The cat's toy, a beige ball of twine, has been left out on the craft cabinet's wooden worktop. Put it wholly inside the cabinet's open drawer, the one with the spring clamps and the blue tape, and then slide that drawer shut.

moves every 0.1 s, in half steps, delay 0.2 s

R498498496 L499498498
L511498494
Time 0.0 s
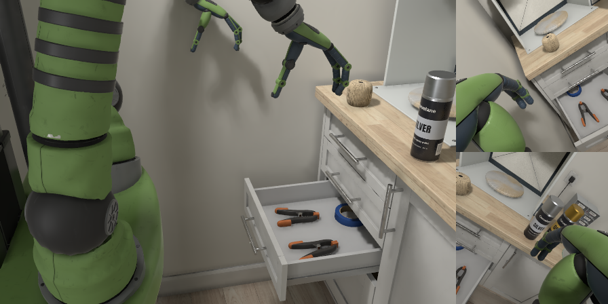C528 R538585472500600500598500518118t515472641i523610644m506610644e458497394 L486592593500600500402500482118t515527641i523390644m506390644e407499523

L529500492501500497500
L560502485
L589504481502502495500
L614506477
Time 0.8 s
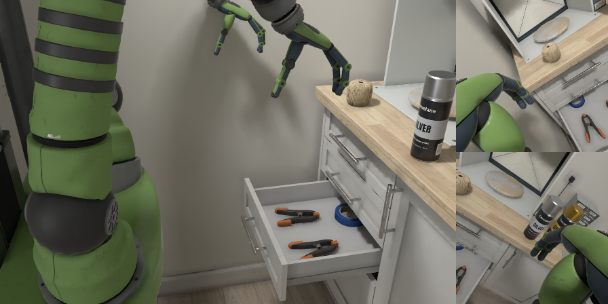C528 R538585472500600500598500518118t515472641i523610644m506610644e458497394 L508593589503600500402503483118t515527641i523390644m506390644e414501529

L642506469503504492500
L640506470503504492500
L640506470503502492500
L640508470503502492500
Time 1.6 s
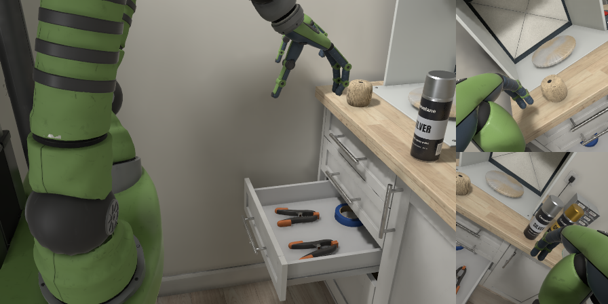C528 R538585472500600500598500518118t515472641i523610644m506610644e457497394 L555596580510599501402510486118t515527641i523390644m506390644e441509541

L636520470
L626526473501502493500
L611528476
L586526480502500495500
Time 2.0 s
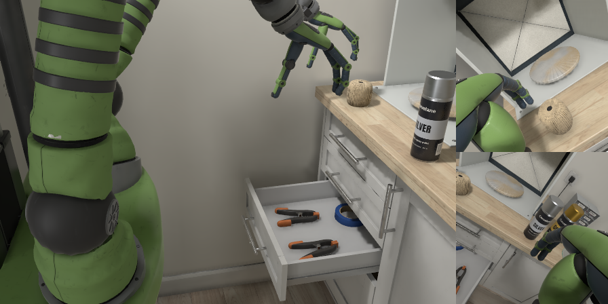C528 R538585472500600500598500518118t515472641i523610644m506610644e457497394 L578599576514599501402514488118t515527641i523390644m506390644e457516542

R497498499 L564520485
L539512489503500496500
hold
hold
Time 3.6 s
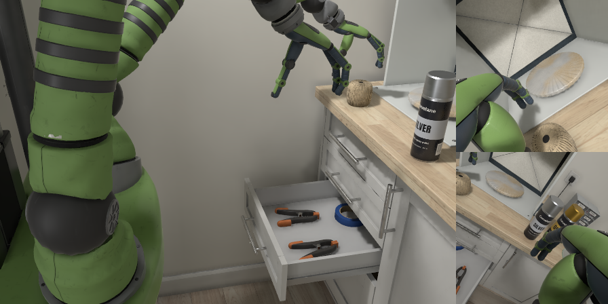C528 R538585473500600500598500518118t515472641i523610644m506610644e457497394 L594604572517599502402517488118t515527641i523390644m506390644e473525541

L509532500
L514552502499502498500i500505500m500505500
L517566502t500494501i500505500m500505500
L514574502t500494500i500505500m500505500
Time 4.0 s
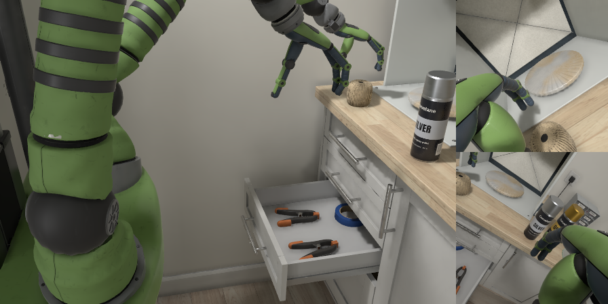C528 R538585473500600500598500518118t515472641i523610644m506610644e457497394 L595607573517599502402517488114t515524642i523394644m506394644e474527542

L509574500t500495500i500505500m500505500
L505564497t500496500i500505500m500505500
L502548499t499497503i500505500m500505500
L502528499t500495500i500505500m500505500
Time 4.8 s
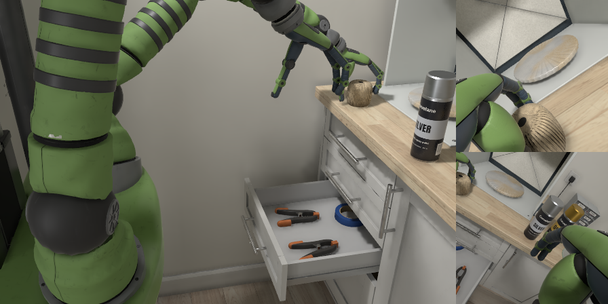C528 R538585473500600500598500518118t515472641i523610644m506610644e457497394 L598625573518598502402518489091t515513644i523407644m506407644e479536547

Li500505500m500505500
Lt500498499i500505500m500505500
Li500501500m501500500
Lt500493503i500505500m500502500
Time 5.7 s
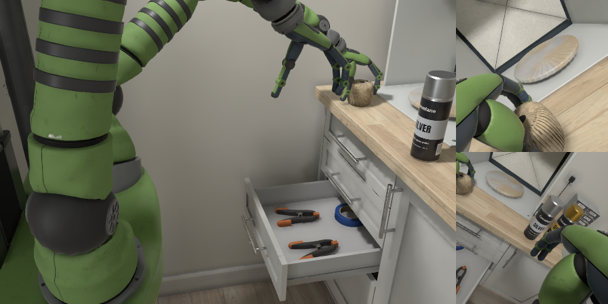C528 R538585473500600500598500518118t515472641i523610644m506610644e457497394 L598624573518598502402518489080t515507645i523413644m506413644e479536547

L487450493t500489502
L477428487
L458422475
L434434460
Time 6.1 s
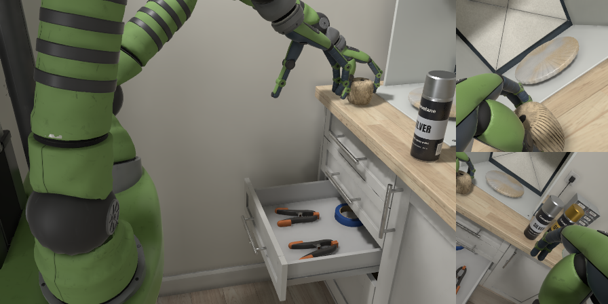C528 R538585473500600500598500518118t515472641i523610644m506610644e457497394 L597622573518598502402518489079t515507645i523413644m506413644e478534546

L413456446
L400476437
L392488430
L387496430501498502500
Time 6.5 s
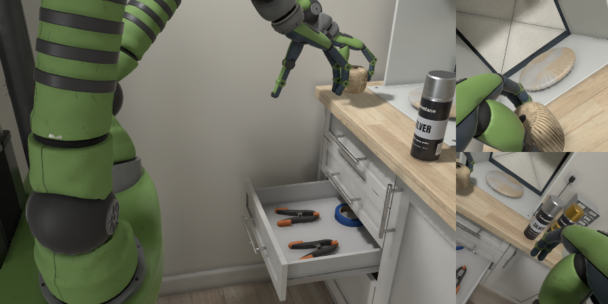C528 R538585473500600500598500518118t515472641i523610644m506610644e457497394 L589611568518598502402518489079t515507645i523413644m506413644e469523542

L389506429
L392522430
L403546438499500503500
L418570450
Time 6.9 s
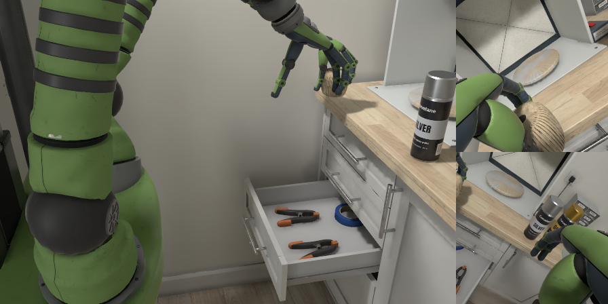C528 R538585473500600500598500518118t515472641i523610644m506610644e457497394 L571610557518598503402518489079t515507645i523413644m506413644e455512537

L441582465
L462584479
L478574489
L489558492
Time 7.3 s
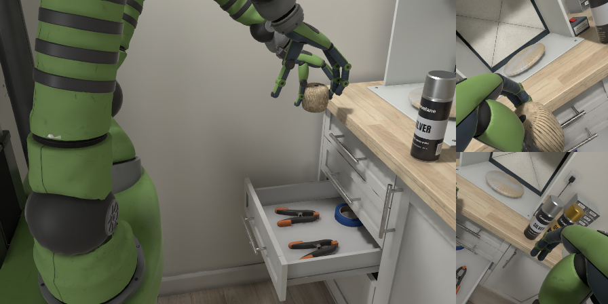C528 R538584473500600500598500518118t515472641i523610644m506610644e458497395 L557620548517598502402518488079t515507645i523413644m506413644e449509536

L495536494
L495518496t501489502
hold
hold
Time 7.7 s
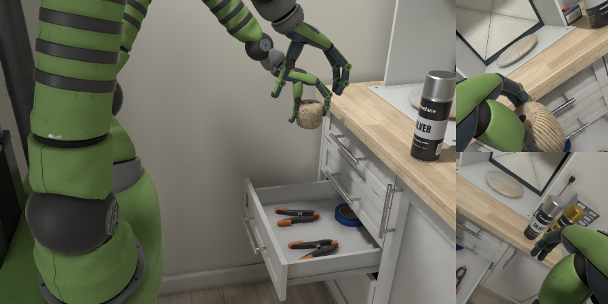C528 R538585473500600500598500518118t515472641i523610644m506610644e457497394 L554631547517599502402517488079t515507645i523413644m506413644e453513540

hold
L500514500
L500536500500498500500
L499566498500496500500
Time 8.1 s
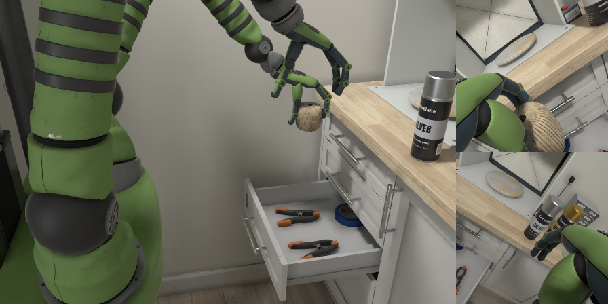C528 R538585473500600500598500518118t515472641i523610644m506610644e457497394 L554632547517599502402517488079t515508645i523413644m506413644e453513540

L499590498500494500500
L499610498500494500500
L499624498502494499500
L499630498502494499500
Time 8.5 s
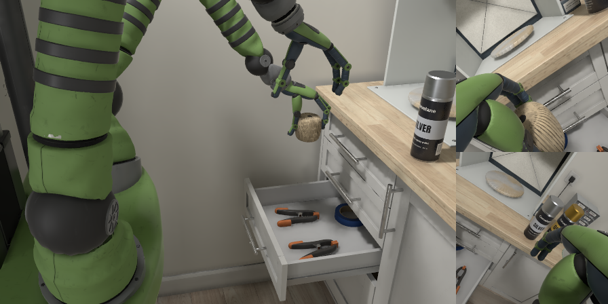C528 R538585473500600500598500518118t515472641i523610644m506610644e457497394 L554643547517599502402517486079t515508645i523413644m506413644e459517543

L498632496502494499500
L499632498499492498500e575600536
L497634499499492498500e570606536
L497634499500492500500e567612533
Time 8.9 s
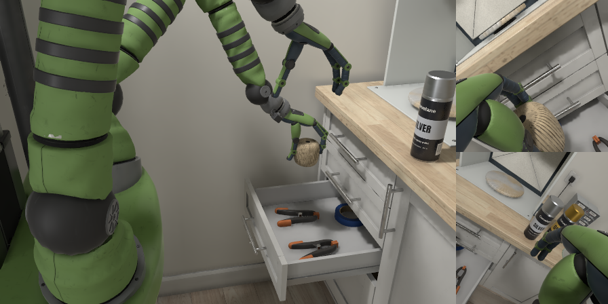C528 R538585473500600500598500518118t515472641i523610644m506610644e457497394 L554665547517599503403517483079t515508645i523413644m506413644e472529548

L499632498502494499500e565614525
L499632498502494499500
L499632498502494499500
L499632498500494500500
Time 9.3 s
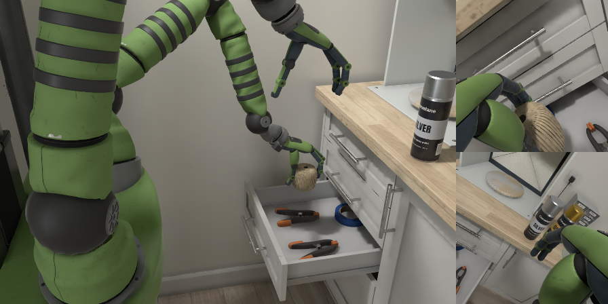C528 R538585473500600500598500518118t515472641i523610644m506610644e457497394 L554687547517599504404517479079t515508645i523413644m506413644e483547553

L499630498500494500500
L497628499
L497622499
L499604498
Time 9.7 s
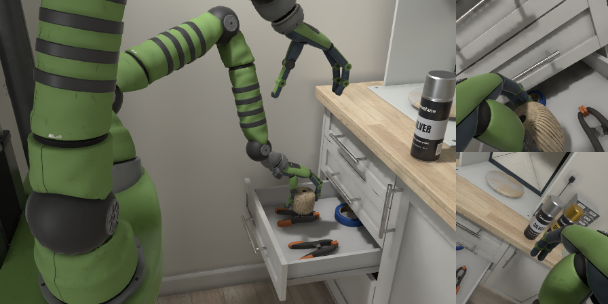C528 R538585473500600500598500518118t515472641i523610644m506610644e457497394 L554709547516599504404517476080t515508645i523413644m506413644e491567555

L499586498
L499564498
L499548498t501489502i499512499m500506499
L499534498
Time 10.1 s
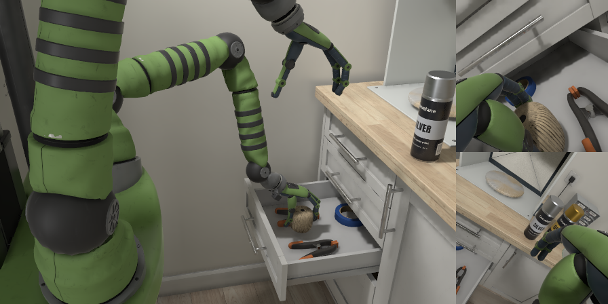C528 R538585473500600500598500518118t515472641i523610644m506610644e457497394 L554727547516599504405517475080t515508645i523413644m506413644e495584556

L499526498
L497516499
hold
hold
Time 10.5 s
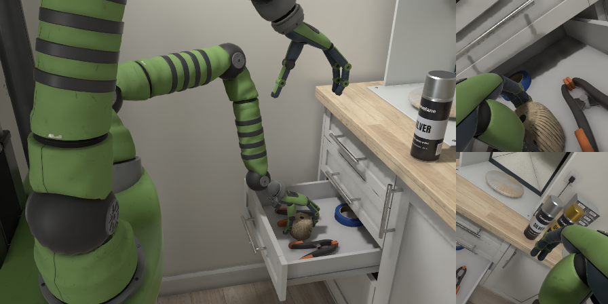C528 R538585473500600500598500518118t515472641i523610644m506610644e457497394 L554733547516599504405517475080t515509644i523413644m506413644e496592555

L499502498
hold
hold
L499500498500500500500t500494502i500506500m500503500
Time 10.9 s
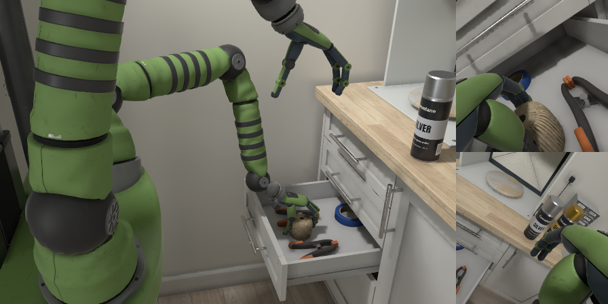C528 R538585473500600500598500518118t515472641i523610644m506610644e457497394 L554734547517598504405517475081t515509644i523413644m506413644e496593556

L499498498t501500500i500501500m500501500
Lt500502502i500499500m500499500
Lt500502501i500498500m500498500
R498498496 Lt500498501i500498500m500497500
Lt500504498i500497500m500497500
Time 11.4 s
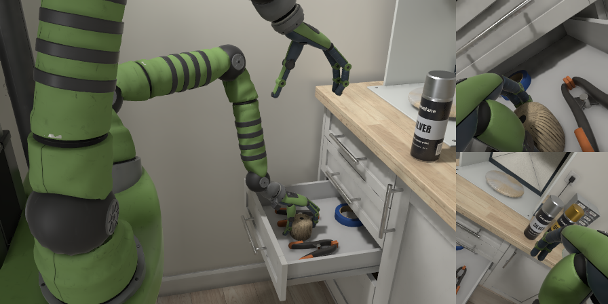C528 R538585473500600500598500518118t515472641i523610644m506610644e457497394 L554734547517598504405517475083t516510645i523412644m506412644e496593556

Lt500510498i500489500m500489500
hold
Lt500505499
Lt500500499
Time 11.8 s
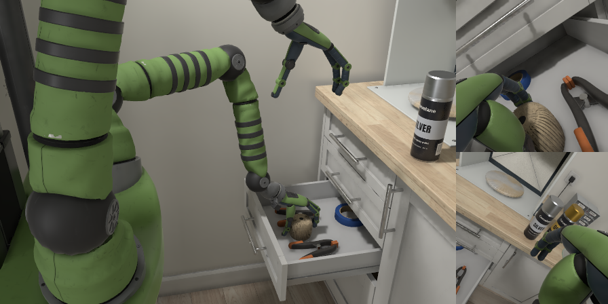C528 R538585472500600500598500518118t515472641i523610644m506610644e457497394 L554734547517598504405517475097t515516644i523404644m506404644e496593556

hold
hold
hold
hold
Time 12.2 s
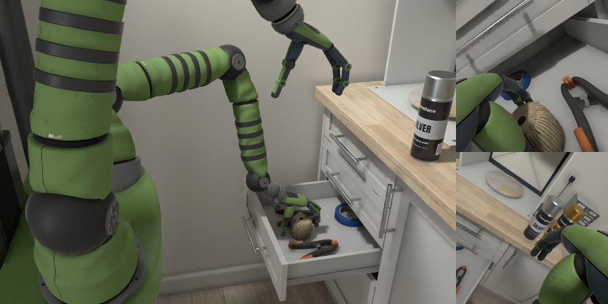C528 R538585472500600500598500518118t515472641i523610644m506610644e457497394 L554734547517598504405517475102t516517644i523400644m506400644e496593556

L497478499
L495456498
L493420499502502499500
L489396497e480404510
L479376495501504497500e472388510
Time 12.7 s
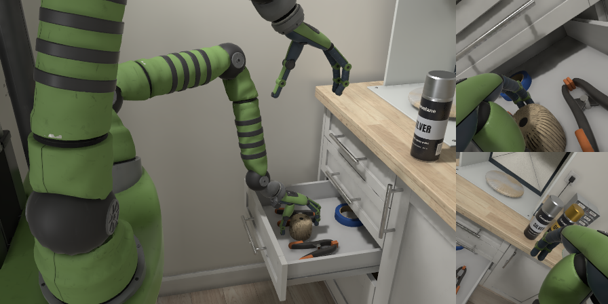C528 R538585472500600500598500518118t515472641i523610644m506610644e457497394 L554732547517598504405517475103t516518643i523400644m506400644e496591556

L466374491e463382510
L439394487499504498500
L416422481499504498500
L389462477
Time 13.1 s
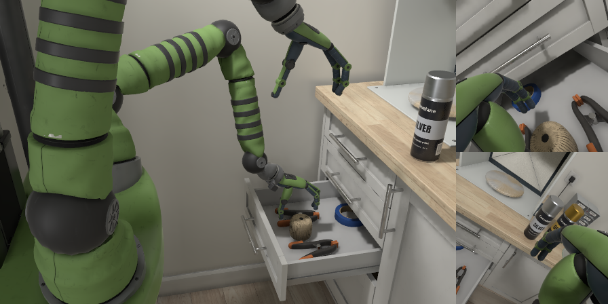C528 R538585472500600500598500518118t515472641i523610644m506610644e457497394 L551714547518598505405519477103t516518643i523400644m506400644e492574557

L372490474502504499500
L362510472502504499500
L359518472
L358522470499504498500
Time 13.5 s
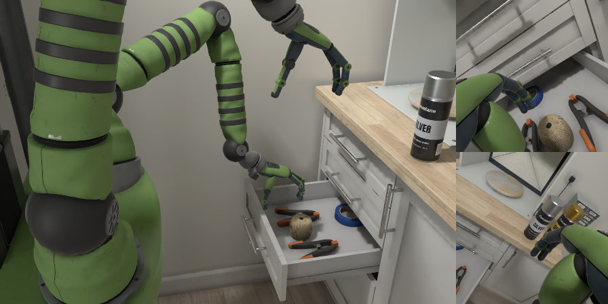C528 R538585472500600500598500518118t515472641i523610644m506610644e457497394 L536704544519598504404520479103t516518643i523400644m506400644e485564561

L361526471
L373538473499504498500
L389554477
L421570482
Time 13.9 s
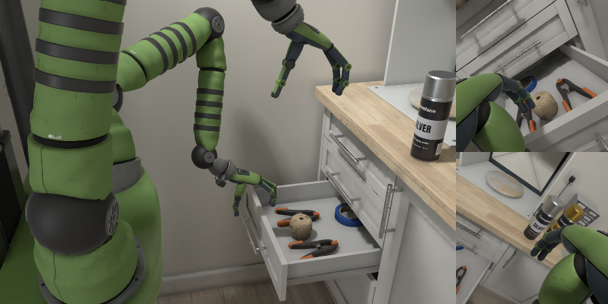C528 R538585472500600500598500518118t515472641i523610644m506610644e457497394 L513708539520598504404521481103t516518643i523400644m506400644e480570567

L452580489
L479572495
L492556497
L497532499
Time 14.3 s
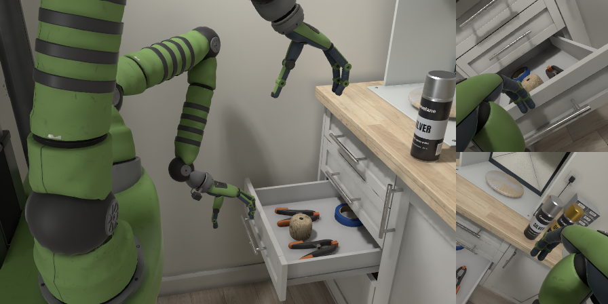C528 R538585472500600500598500518118t515472641i523610644m506610644e457497394 L498718536521598504404521482103t516518643i523400644m506400644e478586572

hold
hold
hold
hold
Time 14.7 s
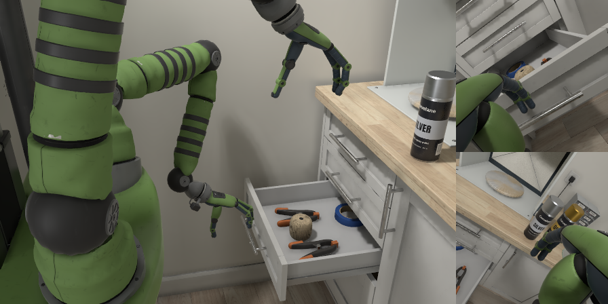C528 R538585472500600500598500518118t515472641i523610644m506610644e457497394 L497726536521598504404521482103t516518643i523400644m506400644e478594572

hold
hold
L502500499
hold
hold
L499498498
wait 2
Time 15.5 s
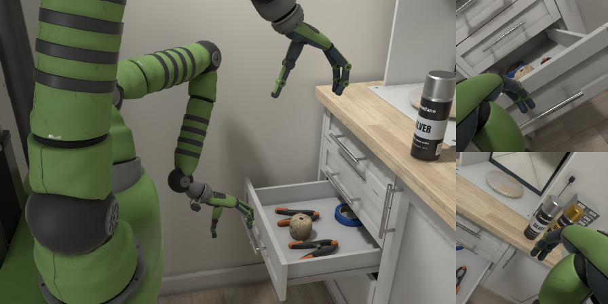C528 R538585472500600500598500518118t515472641i523610644m506610644e457497394 L497726536520598504404521482103t516518643i523400644m506400644e478594572

L512496501
L524494503
L539492507502502499500
L545494508
L557496511502500495500
L572500512503500492500
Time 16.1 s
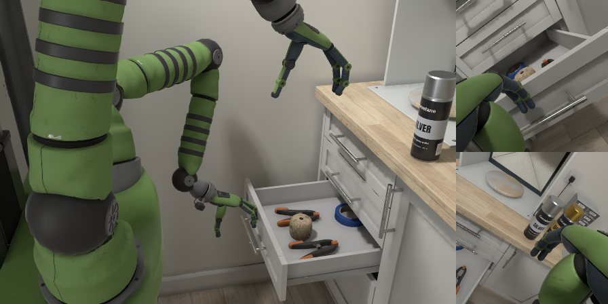C528 R538585472500600500598500518118t515472641i523610644m506610644e457497394 L501725537521598504404521482103t516518643i523400644m506400644e479592571

L592504517502500490500m500494499
L605504520503500487500m500493499
L614506520503500487500m500492499
L618504520503500485500m500492500e518512486
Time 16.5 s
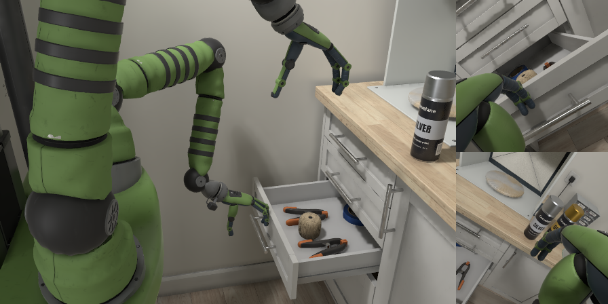C528 R538585472500600500598500518118t515472641i523610644m506610644e457497394 L513726539524597505405525483101t516518643i523400644m506405644e482591569

L618504520503500485500m500491500e519514485
L618504520502500486500m500491499
L617504521502500486500
L618504520503500485500
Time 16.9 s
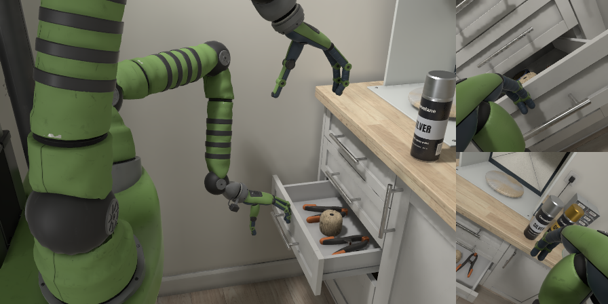C528 R538585472500600500598500518118t515472641i523610644m506610644e458497394 L532727543532595506407532483102t516518643i523400644m506402644e485593567

L617504521504500487500
L616504519504500487500
L608502518503500487500
L599502516503500487500
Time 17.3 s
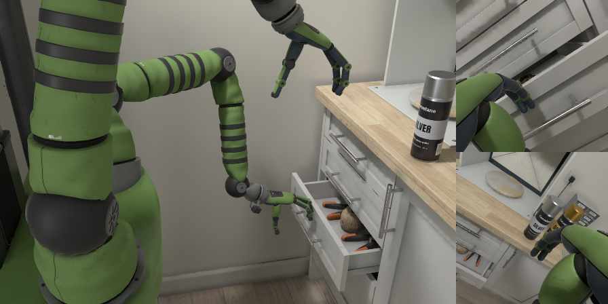C528 R538585472500600500598500518118t515472641i523610644m506610644e457497394 L551729546538592507409539483103t516518643i523400644m506400644e489597563

L584502515503500489500
L569502512503500492500
L556500509m500496500
L547498507500500496500
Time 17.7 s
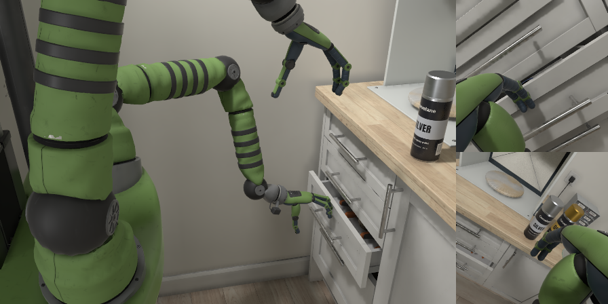C528 R538585472500600500598500518118t515472641i523610644m506610644e457497394 L567730549544589508412545484104t516518643i523400644m506399643e492602559

L539496507501500497500m500497500
L532496506
L522498502m500498500
Lm500502501
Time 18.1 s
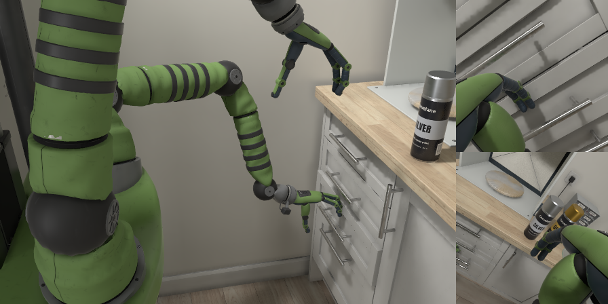C528 R538585472500600500598500518118t515472641i523610644m506610644e457497394 L575730551546588509413547484104t516518643i523400644m506397643e494605557

Lm500504501
Lm500504500
hold
hold
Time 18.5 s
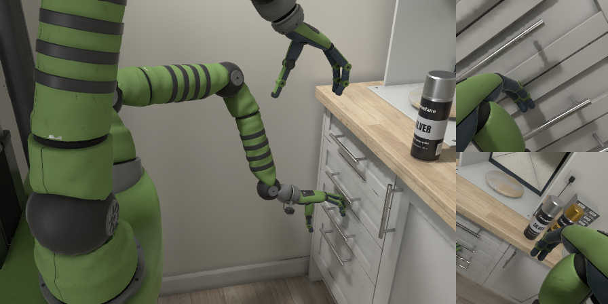C528 R538585472500600500598500518118t515472641i523610644m506610644e457497394 L577730551546588509413547484104t516518643i523400644m506399644e495606556

hold
hold
L497496499
hold
hold
L497498499
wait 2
L485494497
L469490493
L445484490
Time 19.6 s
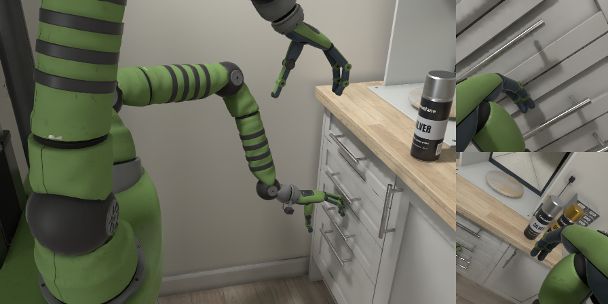C528 R538585472500600500598500518118t515472641i523610644m506610644e457497394 L577730551546588509413547484103t516518643i523400644m506400644e494605556

L426482484
L412478482
L405476482
L412478482
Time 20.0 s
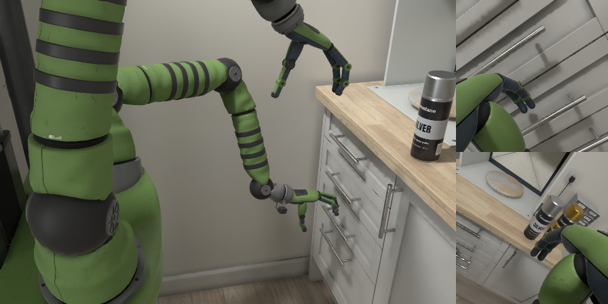C528 R538585472500600500598500518118t515472641i523610644m506610644e457497394 L570728550546588509413547484103t516518643i523400644m506400644e493602559

L422480484
L442484487
L457488491
L475492495
